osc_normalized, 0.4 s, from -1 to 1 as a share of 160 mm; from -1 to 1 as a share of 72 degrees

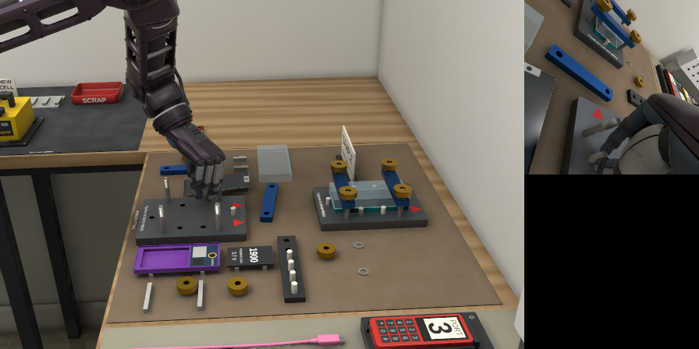R 458 -143 35, -14 -12 -98, 62 -78 1, 0, tips 13 31 104, 14 48 106, 6 38 55, -8 35 49, -18 34 45. Base. Camera 190 -968 537, 36 80 -48, 91 -42 -2

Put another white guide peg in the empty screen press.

[-0.002, 0.002, -0.017, 0.000, 0.000, 0.000, 1.00, 0.000, 0.000, 0.000, 0.000, 0.000, 0.000, 0.000, 0.000, 0.000, 0.000, 0.000, 0.000, 0.000, 0.000, 0.000, 0.000, 0.000, 0.000]
